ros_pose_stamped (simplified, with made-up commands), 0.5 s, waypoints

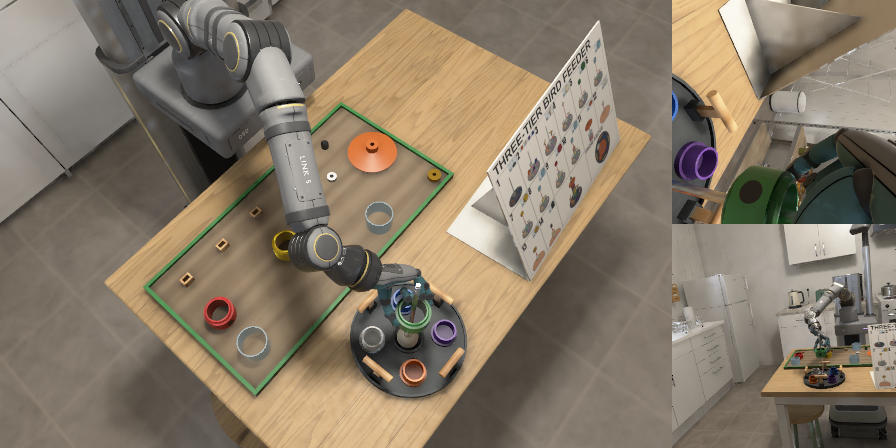R 682 -140 160, 60 -22 -77, 34 94 0, 36, tips 13 6 105, 13 71 106, 6 37 53. Base. Camera 811 -401 1001, -35 32 -88, 76 65 -7
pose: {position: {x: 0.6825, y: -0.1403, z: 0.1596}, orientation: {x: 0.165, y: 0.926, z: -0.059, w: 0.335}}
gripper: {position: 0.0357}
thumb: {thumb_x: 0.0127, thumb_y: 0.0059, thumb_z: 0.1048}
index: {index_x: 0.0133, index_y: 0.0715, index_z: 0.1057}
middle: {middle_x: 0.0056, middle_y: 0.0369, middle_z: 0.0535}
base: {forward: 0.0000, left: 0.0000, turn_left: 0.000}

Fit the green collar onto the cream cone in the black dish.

pose: {position: {x: 0.6823, y: -0.1401, z: 0.0518}, orientation: {x: 0.165, y: 0.925, z: -0.058, w: 0.337}}
gripper: {position: 0.0208}
thumb: {thumb_x: 0.0134, thumb_y: 0.0134, thumb_z: 0.1047}
index: {index_x: 0.0123, index_y: 0.0645, index_z: 0.1057}
middle: {middle_x: 0.0055, middle_y: 0.0369, middle_z: 0.0534}
base: {forward: -0.0009, left: -0.0004, turn_left: 0.000}
